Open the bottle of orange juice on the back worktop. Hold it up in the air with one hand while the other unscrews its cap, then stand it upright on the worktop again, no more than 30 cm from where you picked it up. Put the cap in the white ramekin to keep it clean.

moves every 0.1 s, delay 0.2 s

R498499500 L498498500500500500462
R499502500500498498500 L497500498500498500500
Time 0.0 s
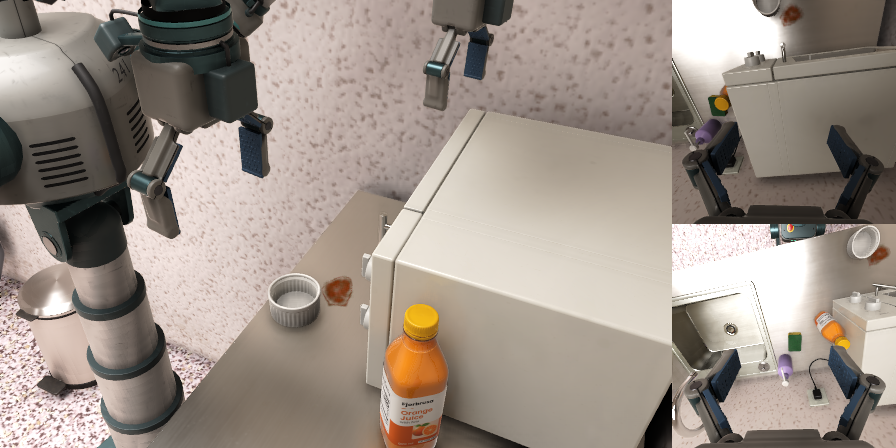C537 R474570352500600499557501582096e398529329 L536574415500600500557500582096e503533487

R500506500499496495500 L496503493500495500500
R500511500499493491500 L495507487500491500500
R501516499498491488500 L494510482500487500500
R502519498498489486500 L492511478500485500500
R501519499498488485500 L492512477500484500500
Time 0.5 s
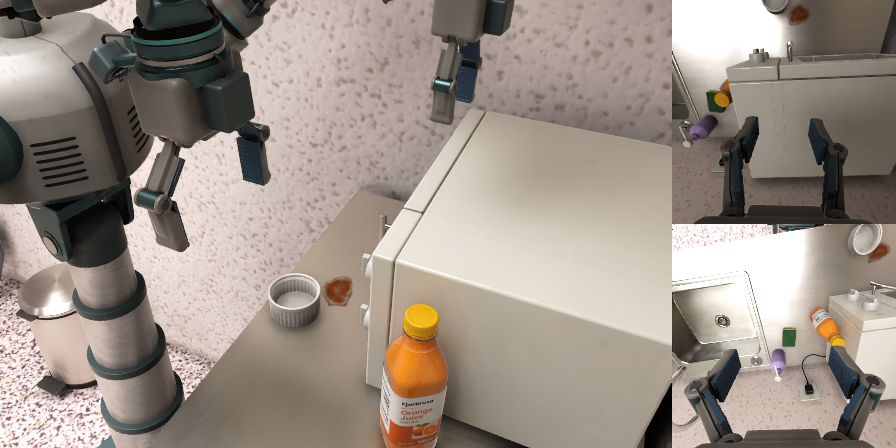C537 R475575352512599498549496587096e394532324 L534577411500600500546500589058e504533483

R501519500498488485500 L492513477500484499500
R502519500498489486500e484515485 L492512478499485499500
R502519500499489486500e484516486 L493512479499485500500
R502519501498488485500 L493513479499484500500e497501477
R502519501498488485500 L493513479500484500500e496501476
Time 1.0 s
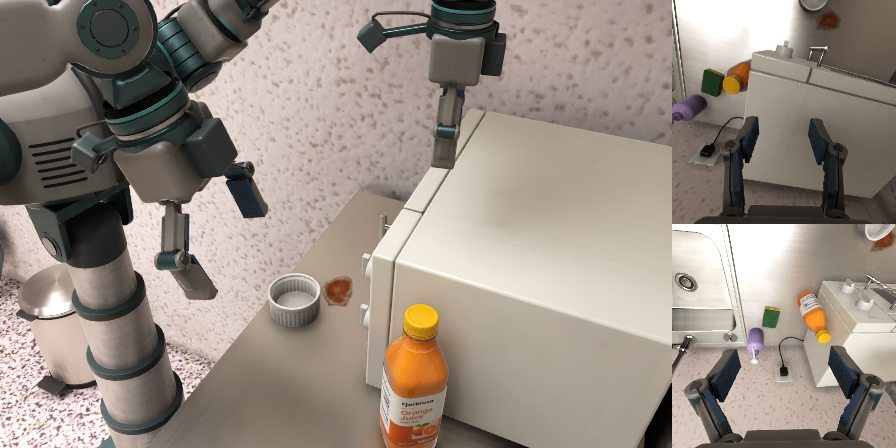C537 R477586352538593500527489596096e385540316 L531584398500600500519500598058e503534473

R502518501498489486500 L493512479500484500500e497502477
R502518500498489486500 L493512479499484500500
R503519501498489486500 L493512479499485500500
R503519501498488485500 L493513479499485500500e502512478
R502518502498488485500 L493513479500484500500e502514478
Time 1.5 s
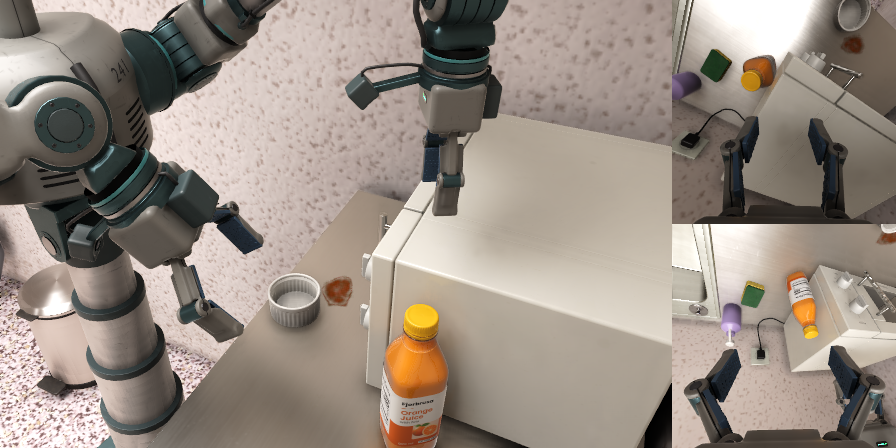C537 R479597351560580507503490599096e376551308 L528592386500600500489500599058e502534462

R502518502498489486500 L494513480500484500500
R502518502499489486500 L494513480500484500500
R504520502499489486500 L494515482499485500500
R507523503498489486500 L495518485499485499500
R511527505498491489500 L497520491499485500500
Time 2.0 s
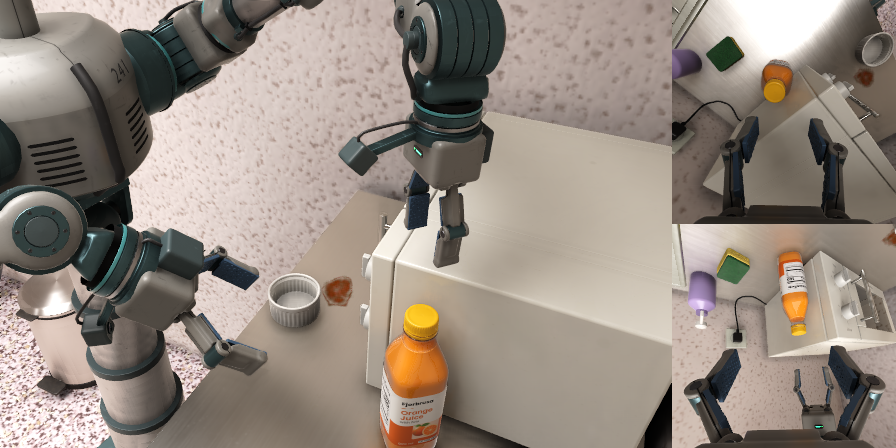C537 R481608351576562519479495598096e369565303 L525600374500600500460499592058e501539451

R514528507499495493500 L498522496499487500500e506515492
R515525507500498497500 L500519500500490500500e508516496
R512518506500499499500 L501514502500493500500e505511496
R507510505 L500506502499496500500
R502503503 L498502503
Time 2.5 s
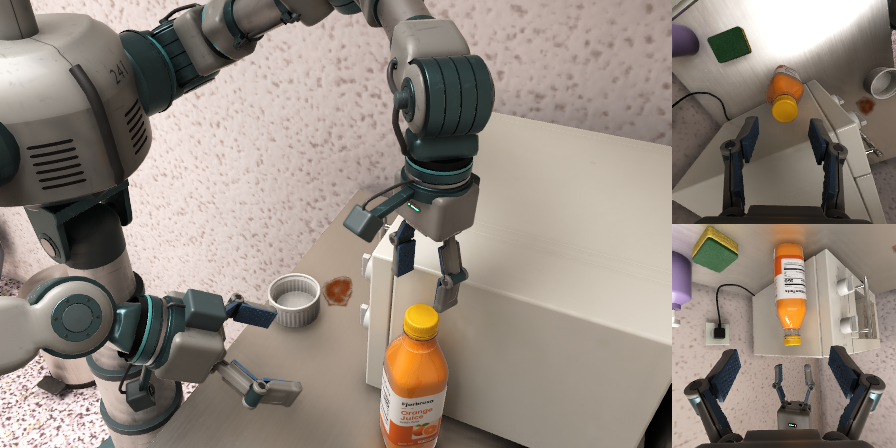C537 R488622354580553526469499595096e375576301 L525611371500600500441500581058e503545448

hold
hold
hold
hold
R500498502
R499497503 L499497503
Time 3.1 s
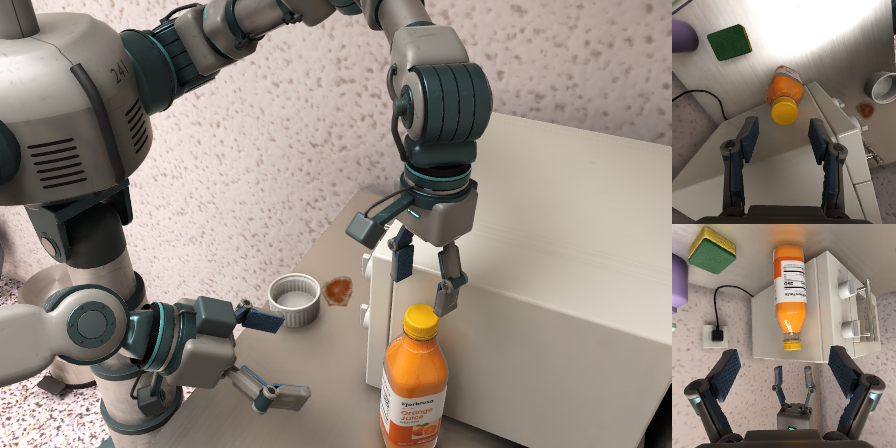C537 R488623354581553526469500595096e376577301 L524612371500600500440500580058e503545448

hold
hold
hold
hold
L501509502
L502518503
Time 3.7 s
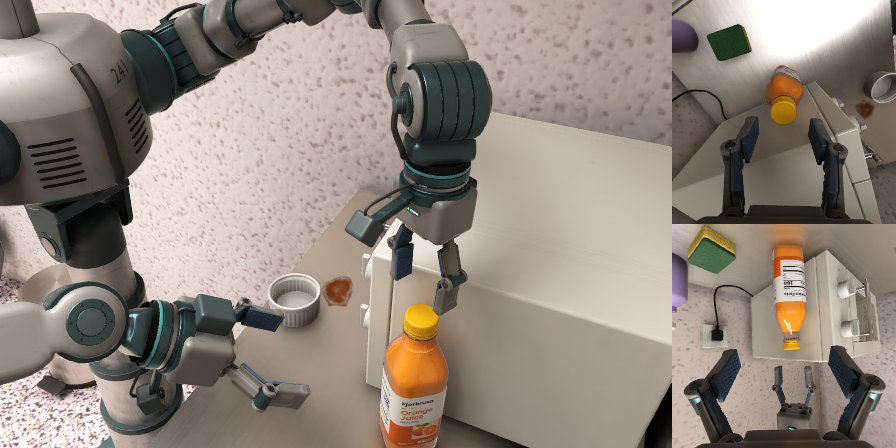C537 R488623354581553526469500595096e376577301 L524611371500600500440500580058e503544448

L502521503
L501518503
L500516503
L500513502
L499507502
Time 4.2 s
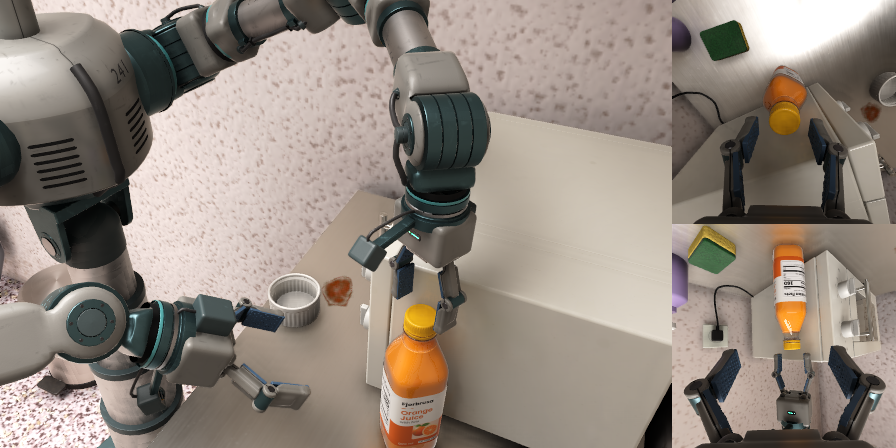C537 R488623354581553526469499595096e376577301 L525621372500600500441500580058e505549448

hold
R500498502
L500498502
hold
hold
L500499502500500500460
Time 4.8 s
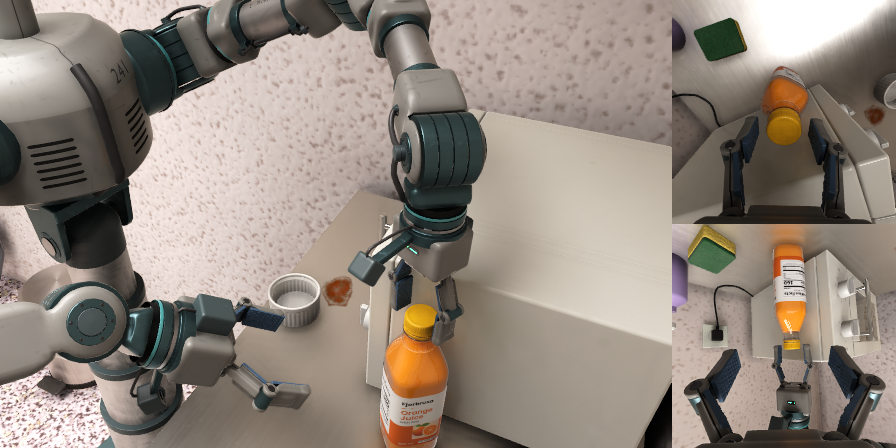C537 R488623354581553526469500595096e376577301 L525624372500600500441500580058e506549448

L499499502500500500460
L499498502500500500460
L499498502500500500460
hold
hold
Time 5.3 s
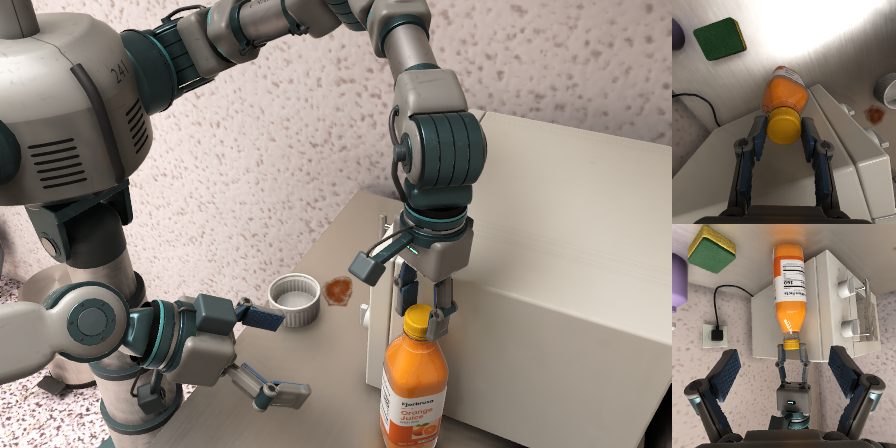C537 R488623354581553526469500595096e376577301 L525624372500600500441500580039e506550448

L499496501
L499492500
L498489499500503500500
L496488499499508499500
L494489499499513499500
L493486499500516500500
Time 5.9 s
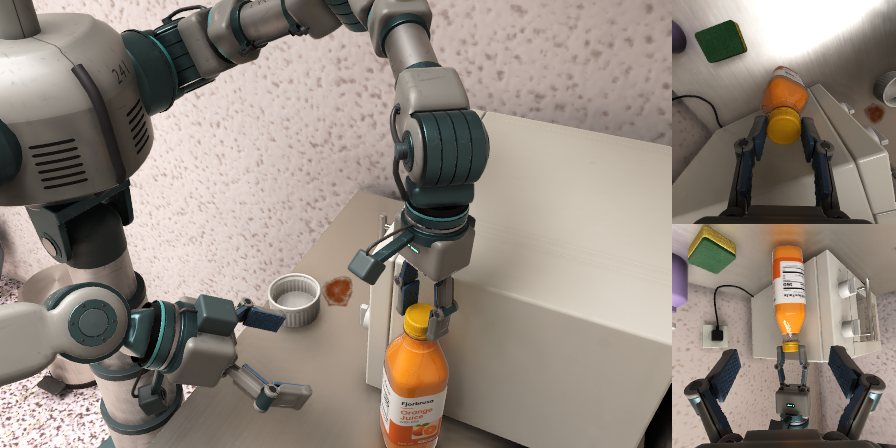C537 R489623354581553526469499595096e376577301 L525622371500600500445500584039e505549448

L493485498500518500500e497500494
L492487498500519500500e497500494
L492488497500519500500e498502494
L492489498500518500500e498502494
L493489498500518500500e498502495
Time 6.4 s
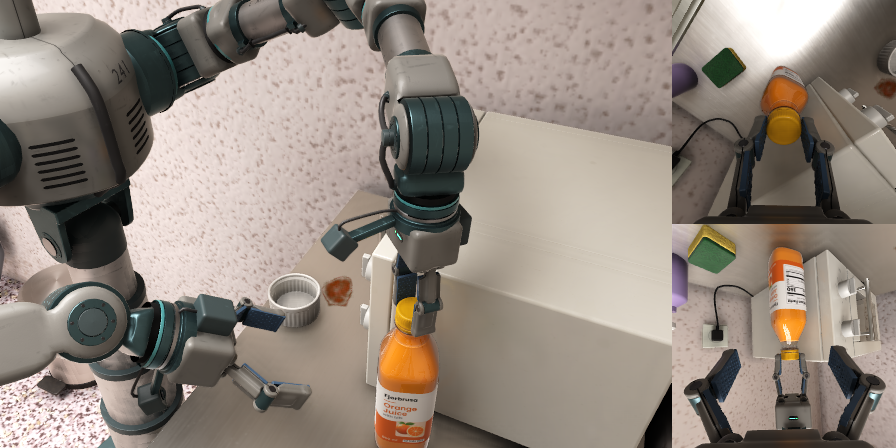C537 R489623354581553526469499595096e376577301 L521617369500600500476500597039e505549446

L493488498500519500500e498503495
L493488498499519500500e499503495
L493489498499519500500e499503495
L493489499500518500500e498502494
L492489498500518500500e497502493
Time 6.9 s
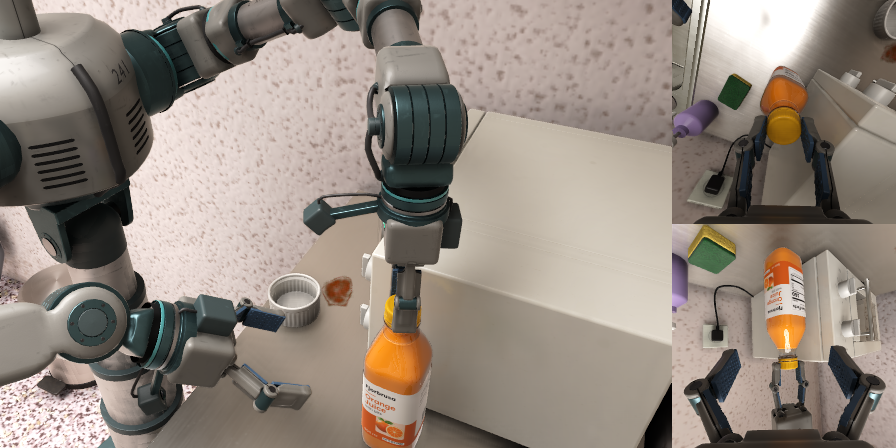C537 R489623354581553526469499595096e376577301 L518614366500600500511500599039e504549445

L492488498500519500500e497502493
L492488498500519500500e498503493
L493488498500518500500e497502494
L493489498499518500500e497502494
L493489498499519499500e497502494
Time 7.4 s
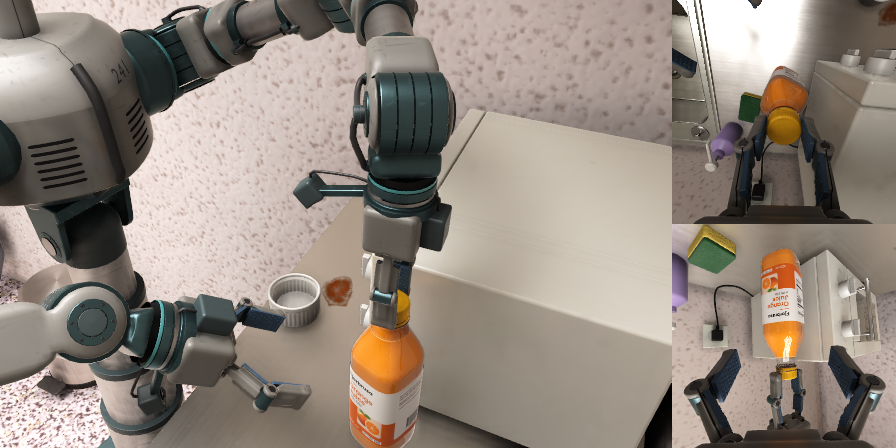C537 R489623354581553526469499595096e376577301 L514610364500600501544499590039e503549443

L493489498500518499500e497502493
L493489499500516500500e497502493
L494490500500513500500e498502494
L495492500500510500500e498503495
L497493501500507500500e498502495
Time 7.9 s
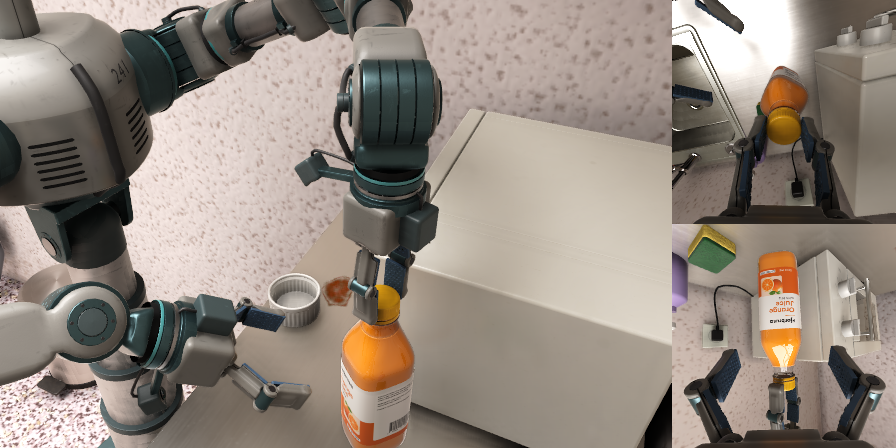C537 R488623354581553526469499595096e376577301 L511606362500600500569500572039e502549442

L498495501499504500500e498502496
L499495502e499502497
Le499502496
L499495503500500500500
hold
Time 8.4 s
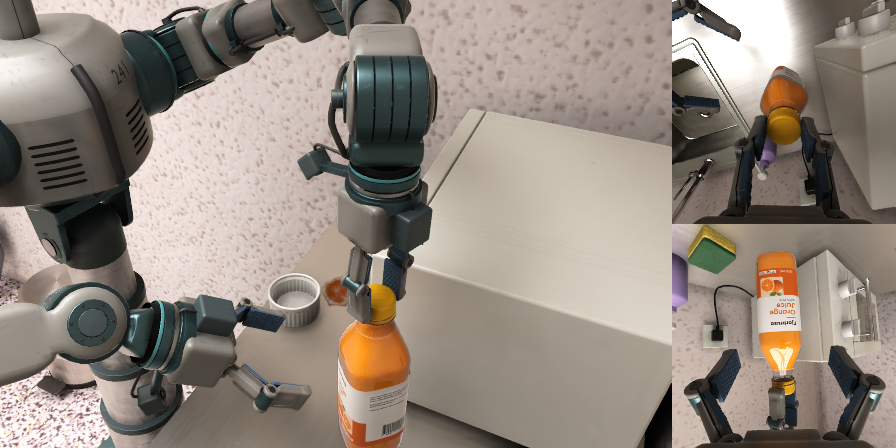C537 R489623354581553526469499595096e376577301 L511606361500600500574500567039e502549442

hold
hold
R508504504499499499500
R519510505499498499500
R526515506500498500500
R529516507
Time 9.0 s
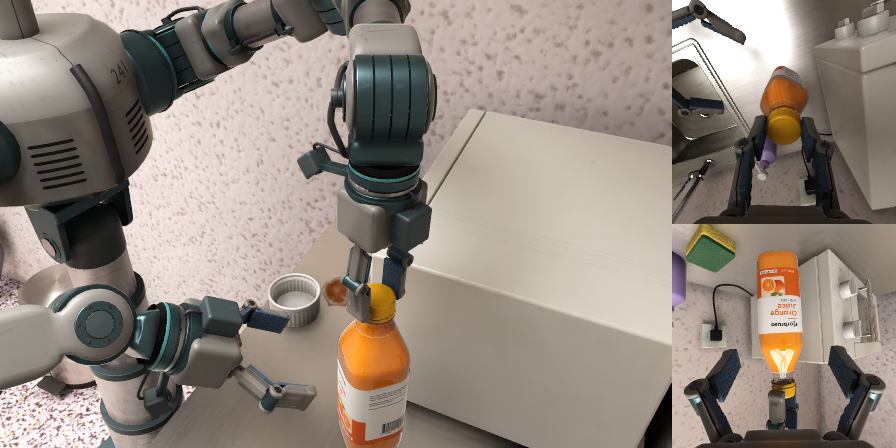C537 R492625355581553527468500595096e381578302 L511606361500600500574500567039e502549442

R529517510500499500500
R526516511
R522513510e527509507
R518510508
R514508507
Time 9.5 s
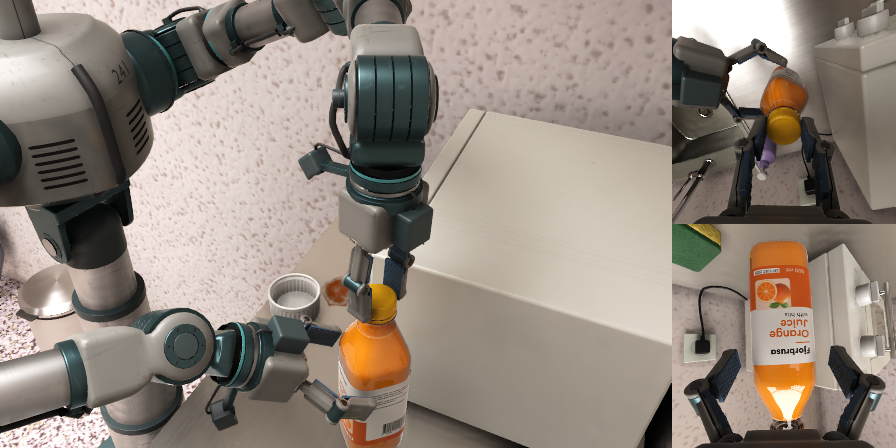C537 R507634359580553529466500594096e397583305 L511606361500600500574500567039e502549442

R511506506
R505503504
hold
R499498502
hold
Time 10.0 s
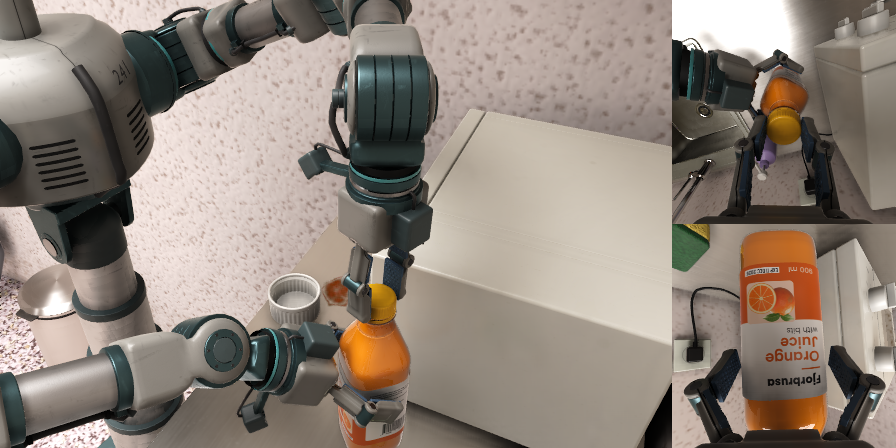C537 R513638360580553529466500594096e402586306 L511606361500600500574500567039e502549442

R499498502500500500460
R499498502500500500460
R499498502499500500460
R499498502499500500460
R499498503500500500460
R499498503500500500490
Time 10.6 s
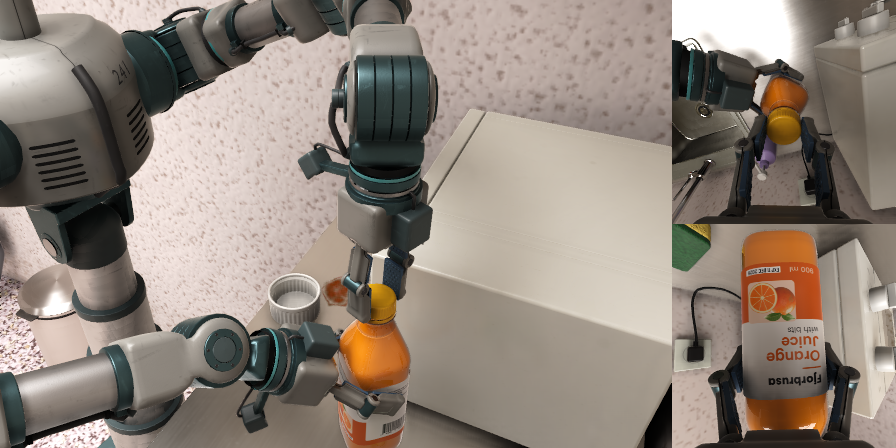C537 R513638360580553528466500594071e402586307 L511606361500600500574500567039e502549442

R499498502500500500490 L499495502500499500500
R499498502500500500490 L499495502500489500500
R499497502 L499496502499477500500
L499495502499463500500e495494497
L499495503500452500500e493492496
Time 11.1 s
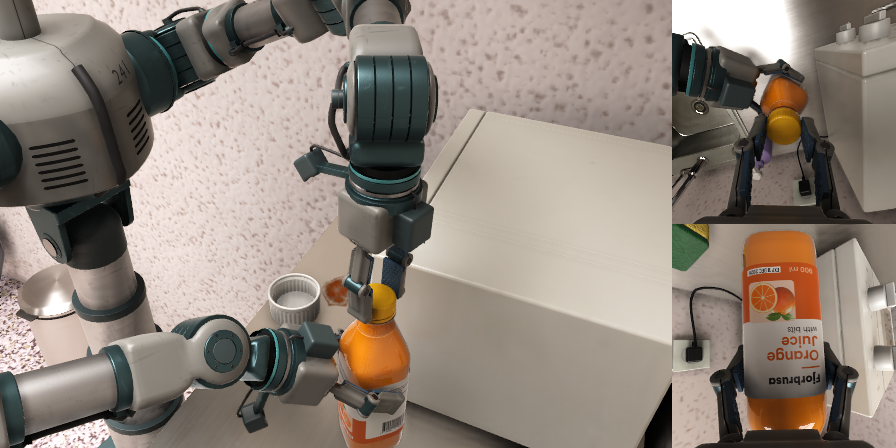C537 R513638360580553529466500594071e402585307 L511606361500600501563500578039e501548441

L498496502500448500500e493493495
L498496502500448500500e493494495
L498496502500448500500e492493495
L499496503500448500500e491493495
L498496503500448500500e491494494
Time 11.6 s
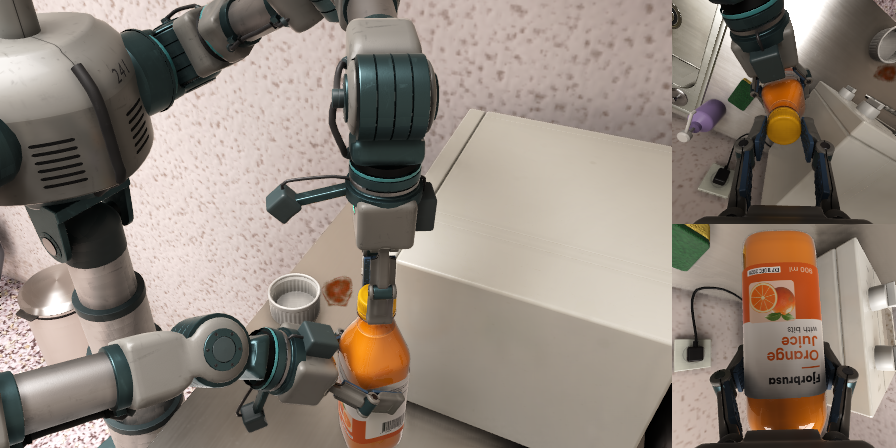C537 R513638360580553529466500594071e402586306 L511605361500600500476500597039e498543441

L498496503500447500500e492495494
L498496502500447500500e492496493
L499496502500448500500e496500495
L499496503500448501500e501504496
L499496503500448501500e501504496
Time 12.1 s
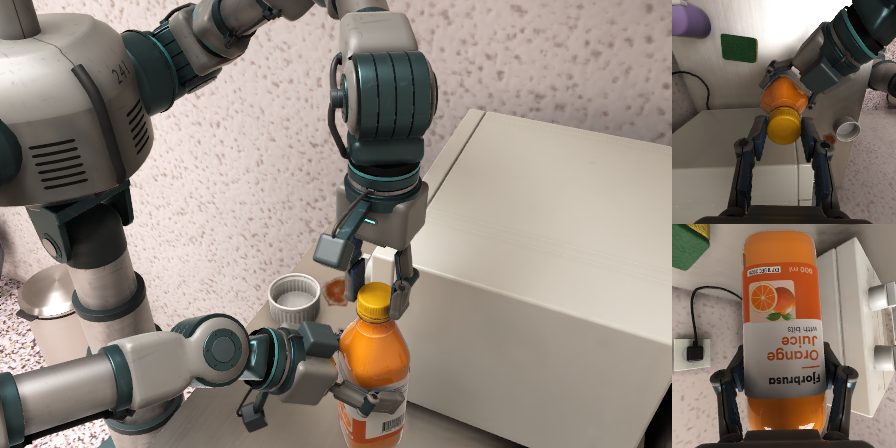C537 R513637360580553529466500594071e402586306 L511605361501600500406501535039e494539440

L499496503500448501500e500503496
L498496503500448500500e499502495
L498496503500448501500e502505496
L498496502500448501500e500504495
L498496503500447501500e501505495
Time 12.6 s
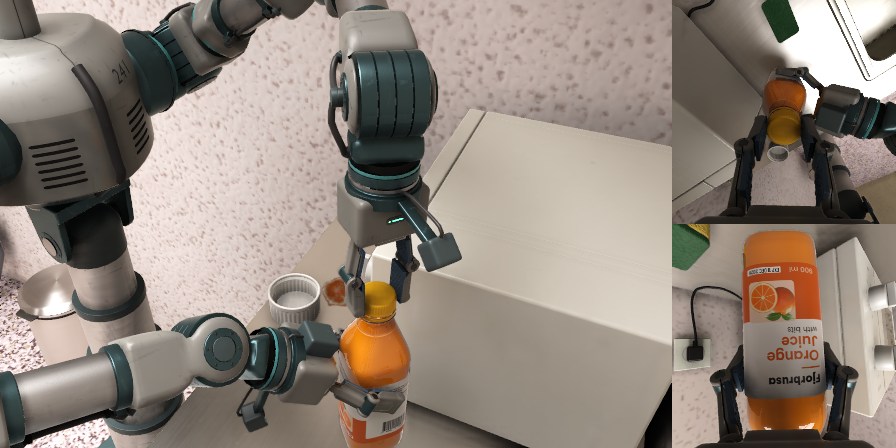C537 R512637360580553529466500594071e402586306 L511605361501600500418501443039e494539440

L498495503500447501500e500504495
L498495503500448501500e501505496
L498494502500448501500e500503495
L498494502499448501500e501503496
L498494502499447501500e499502496
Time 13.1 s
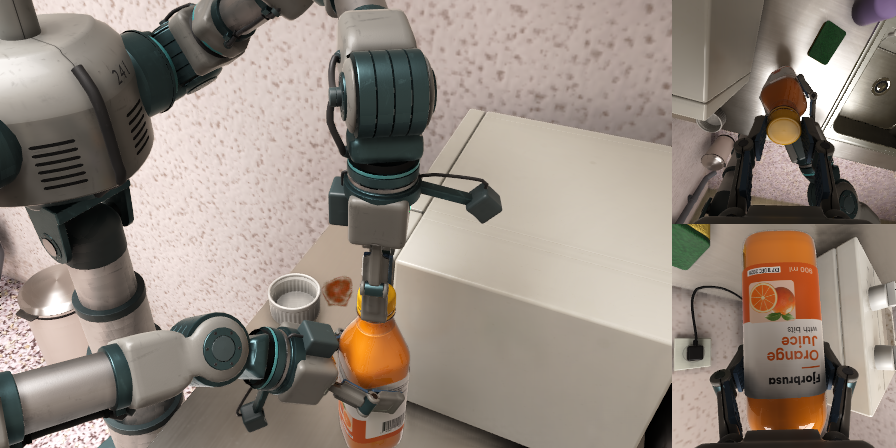C537 R513637360580553529466500594071e402586306 L511605361501600501501501400039e494539440

L498494502499447501500e500503497
R499499503500500500500 L498493502499450501500e501504497
L498493502499458501500e502504498
L499494503499469501500
L499498503500483500500
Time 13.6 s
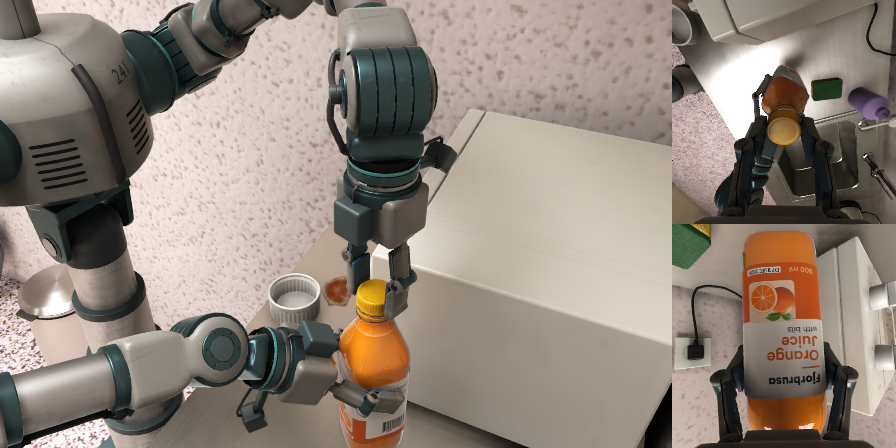C537 R512638360580553529466500594071e402587306 L511603361500600500580500439039e493538440

L499499503
hold
hold
R498504502 L498491504500501500500
R498514502 L497486508500503500500
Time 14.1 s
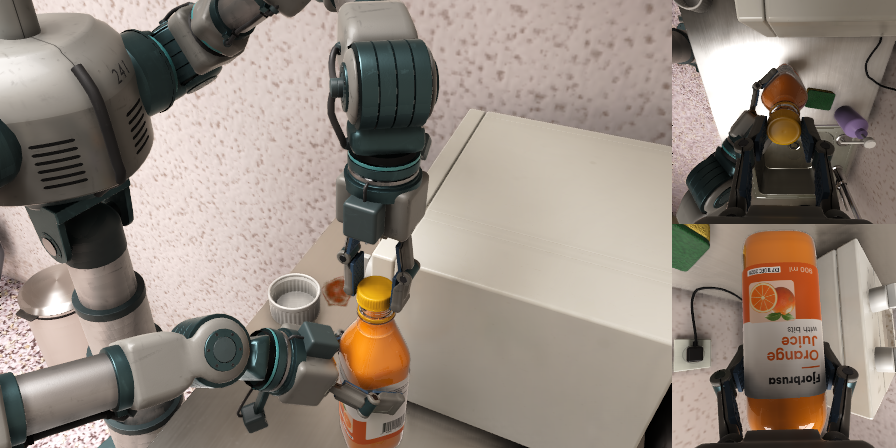C537 R513638360580553528466500594071e402586307 L511603361500600500588500452039e493538440

R498521502 L492495521500508500500
R497520502 L487509534500513500500
R497516502 L484517542500516500500
R498511502 L483520544500518500500
R499508502 L483521544500518500500
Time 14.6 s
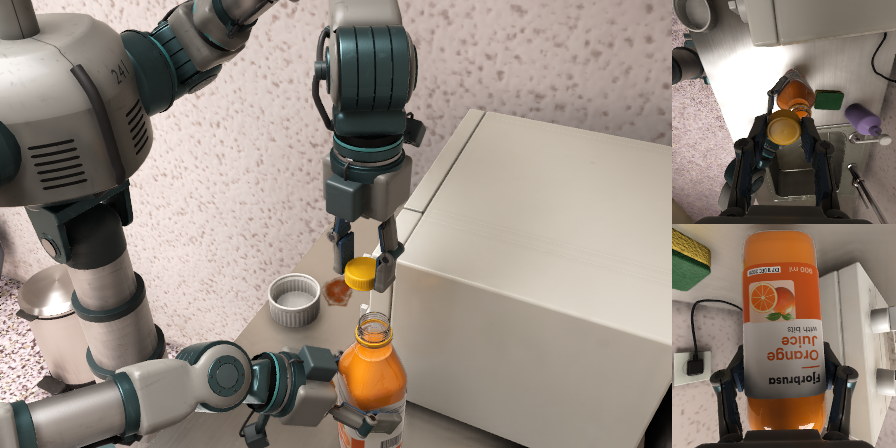C537 R512649360580553529466500594071e402596307 L506604373501600500578499438039e496533452

R499506502 L483521544500518501500
R498505502 L483522543501518501500
R498505502500501500500 L484522543501518500500
R498504501 L484521543501518500500
R498503501 L483521543500517500500
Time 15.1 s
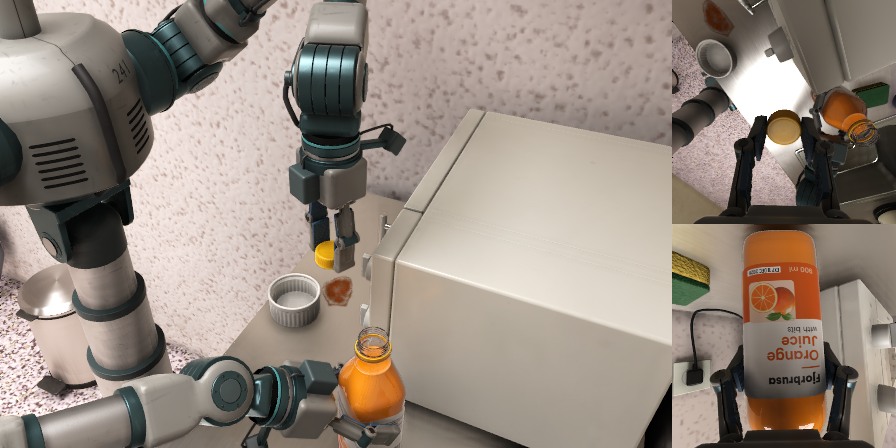C537 R512654361580553528467500594071e402600308 L497617395500600500553500415039e502532470

R499500501 L482522543500517500500e512513526
L483522543501518500500e515520526
L484523542501518500500e518527526
L485526540501517500500e518531525
L486531536500517500500e517534520
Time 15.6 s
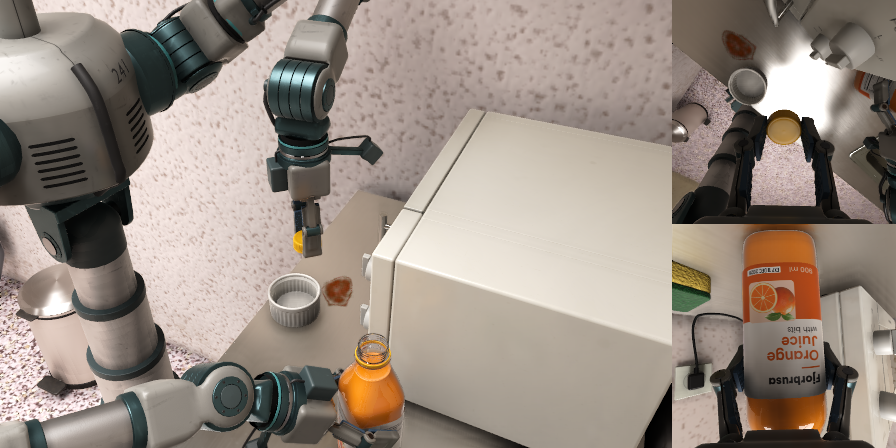C537 R512656360580553528467500594071e402601308 L488630418500600500522500402039e508540486

L487535531500517500500e517538515
L490536524500516500500e516541509
L493534517501513500500e515543505
L495526511500509500500e511537503
L497518507500506500500e506524501
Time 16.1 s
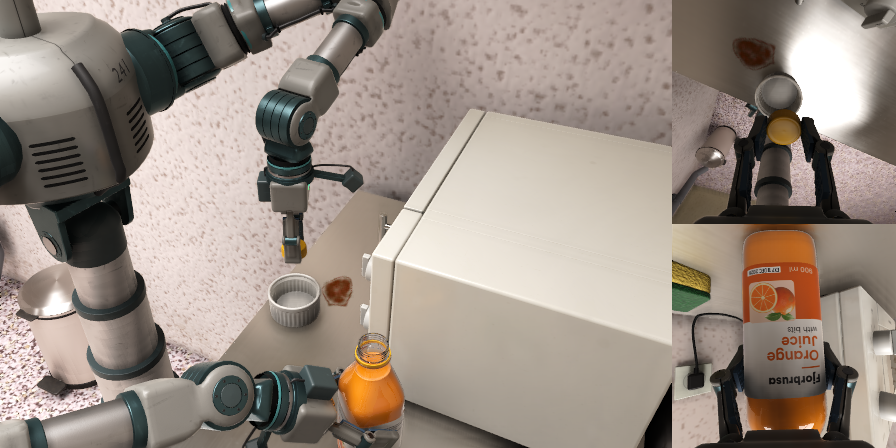C537 R512656361580553528467500594071e402601308 L482648432500600500492500400039e517560495

L498508503e502510499
L498502501e500504497
Le500501497
hold
R498499501500500500525
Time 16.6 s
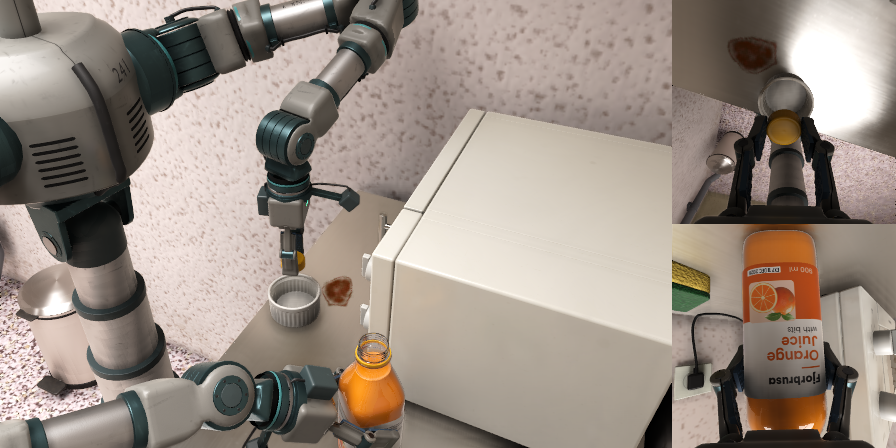C537 R512656361580553528467500594071e402601308 L481654434499600500487500401039e519566495

hold
hold
hold
hold
hold
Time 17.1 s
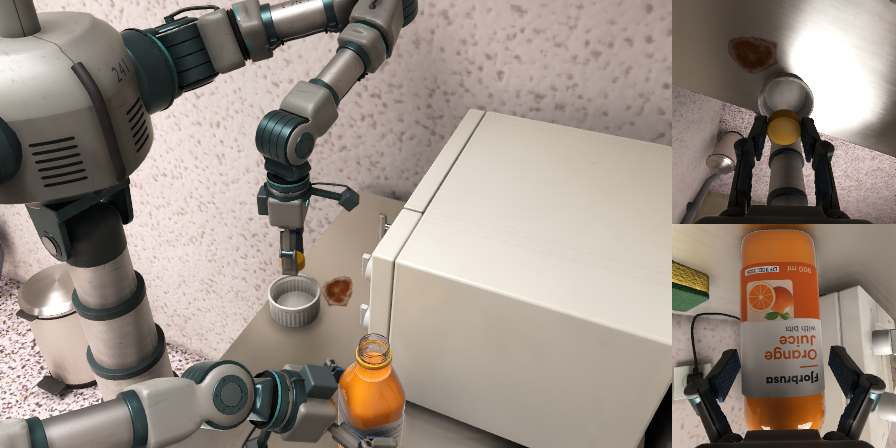C537 R512656361580553528467500594096e402601308 L481654434499600500487500401039e519566496

R498498500 L499500500
R493495499 L498508500
R487491497 L498518499e504519492
R481487494 L498524499e505527493
R477484493 L498528499e505527493
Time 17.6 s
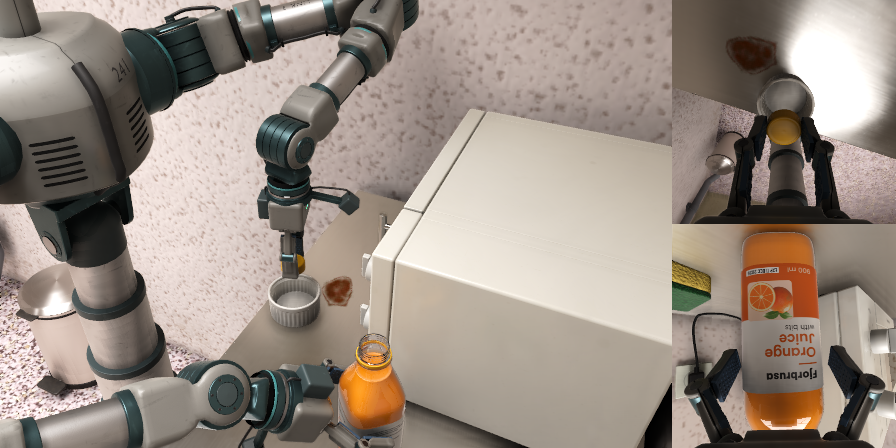C537 R510654360580553528467500594096e400600307 L481658433499600500487500401039e520569494

R472481491 L498523499
R468478490 L498516500
R467478490 L499513500
R470480491 L499513500e501516499
R477484494 L499513501e500518499
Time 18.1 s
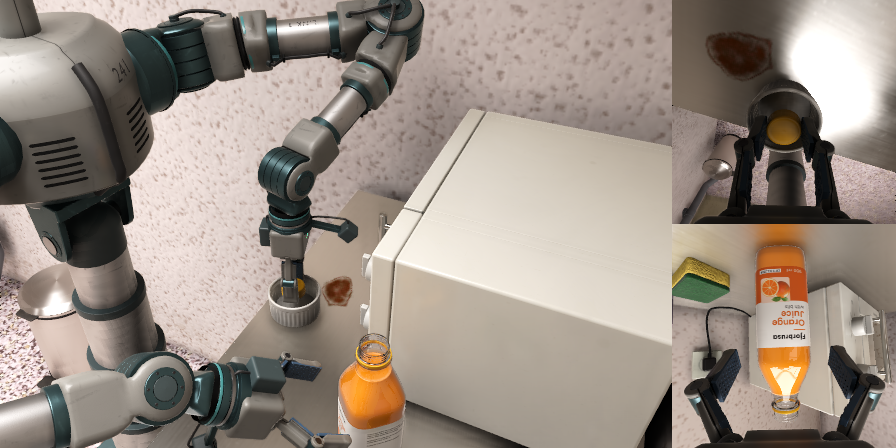C537 R495644355580553527467500595096e384592302 L481669433499600500487500401039e522579491

R485489497 L499513501e501517500
R492494499 L500512501e500512499
L500510501e500510499
L500505500
L499501501
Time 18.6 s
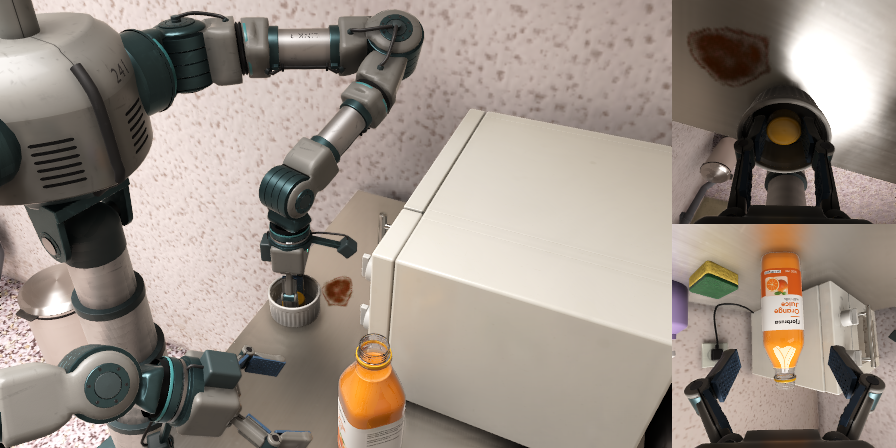C537 R488640352580553528467500594096e377588301 L481677433499600500487500401039e522587491

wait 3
L500499501500500500500
hold
hold
L499499501
L499499501500500500510
L499499501500500500503
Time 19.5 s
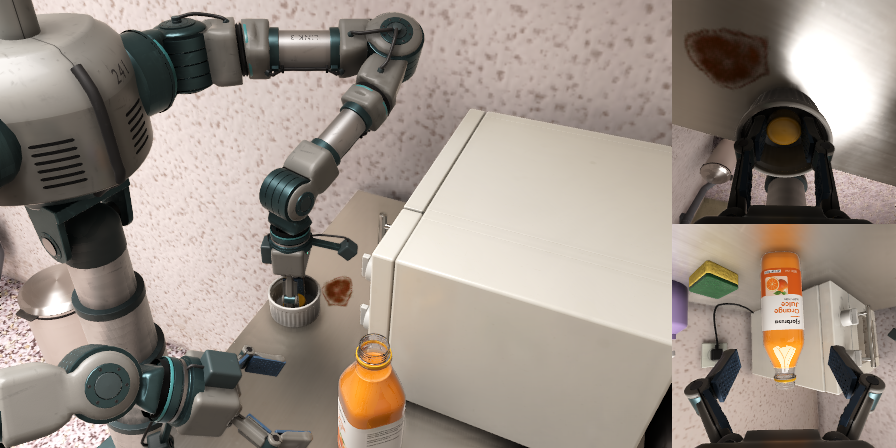C537 R488640352580553528467500594096e377588301 L481677433500600501487501401039e522587491

hold
L499493501
L499485501
L499479501
L499477501
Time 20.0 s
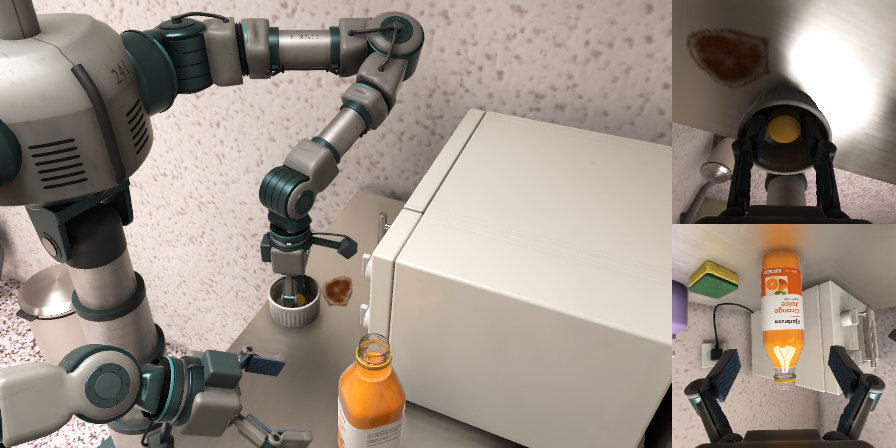C537 R488640352580553528467500594096e377588301 L481674433500600501487501401042e522585492

L499479500
L499482500
L499489501e499492500
L499495501
hold
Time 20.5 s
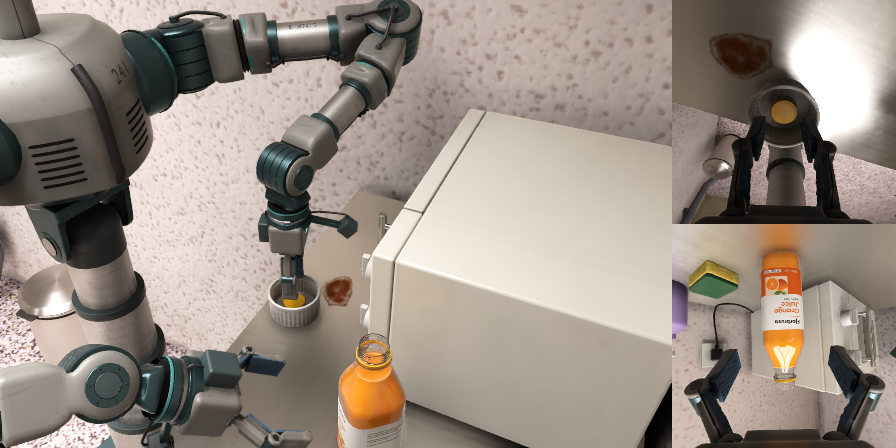C537 R488640352580553528467500594096e377588301 L481665433500600501487501401042e521580494

hold
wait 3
L499499500
hold
hold
L499499501
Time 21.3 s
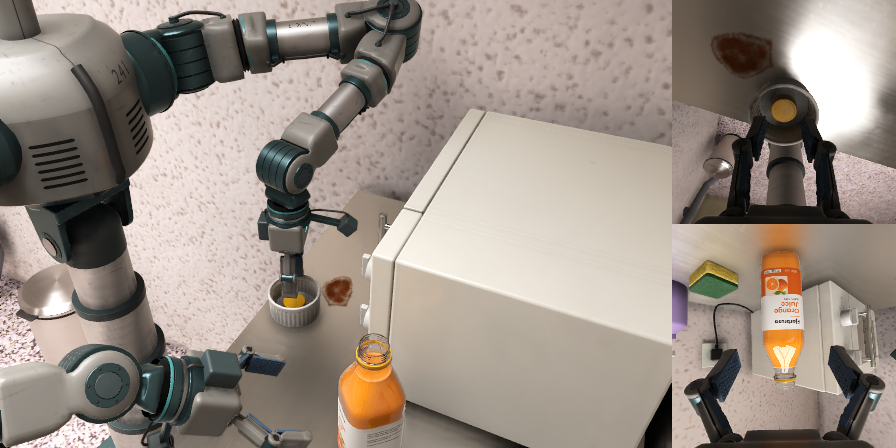C537 R488640352580553528467500594096e377588301 L481665433500600501487501401042e521579494

hold
L499495501499500500540
L499485501499500500540
L499474501500500500540
L499466501500501500540
L499465501e495478507
L499472501501500500500
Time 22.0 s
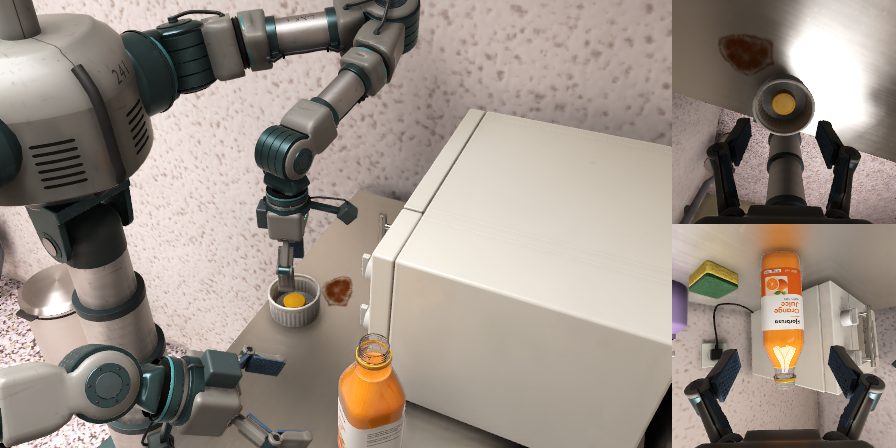C537 R488640352580553528467500594096e377588301 L481655433500600500487500401093e520574497

L499482501
L499492500
L499497500500500500500
L500499501
hold
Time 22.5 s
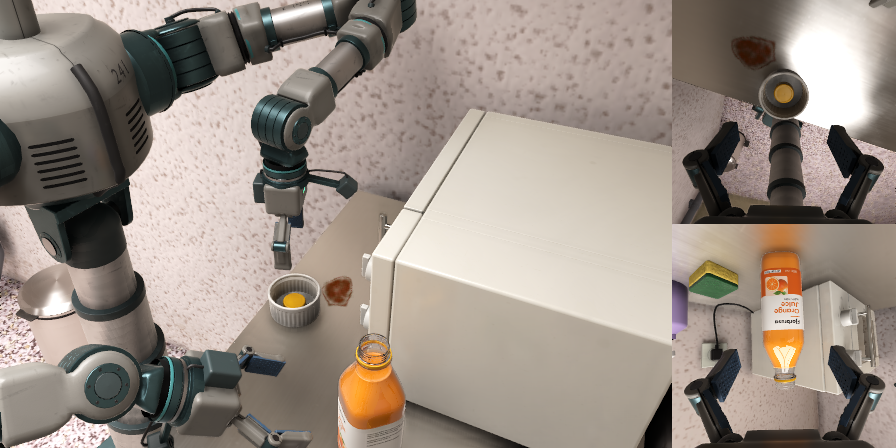C537 R488640352580553528467500594096e377588301 L480647433500600500487500401096e519569498

hold
hold
hold
hold
hold
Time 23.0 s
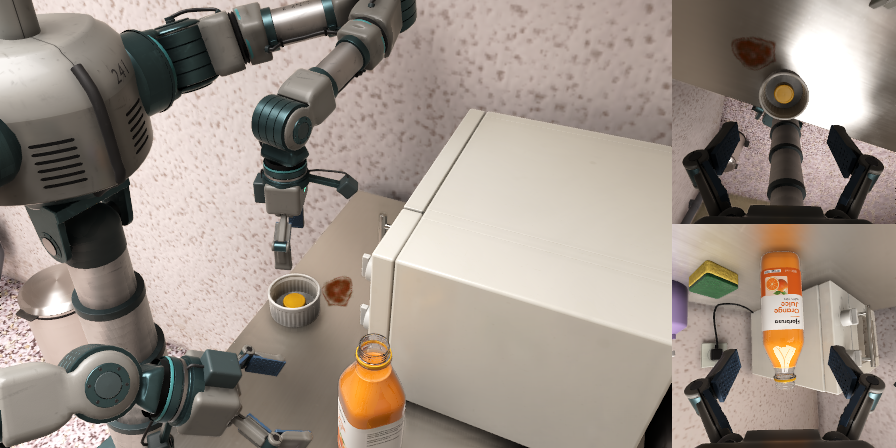C537 R488640352580553528467500594096e377588301 L481647433500600500487500401096e519569498

hold
hold
hold
hold
hold
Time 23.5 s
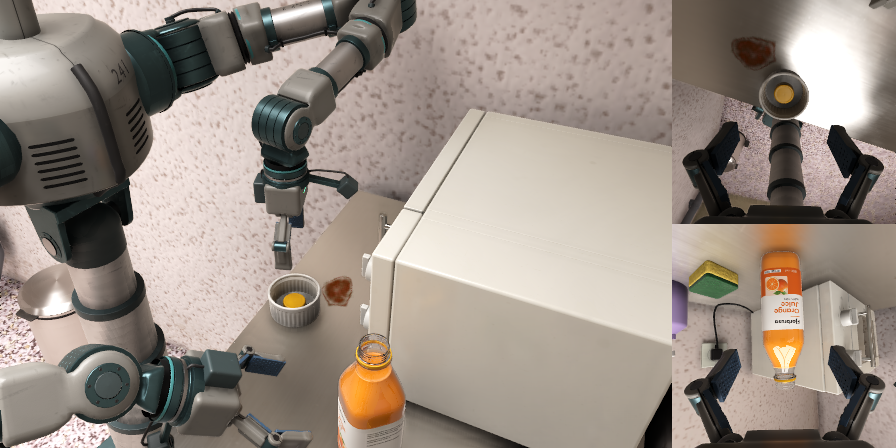C537 R488640352580553528467500594096e377588301 L481647433500600500487500401096e519569498

done
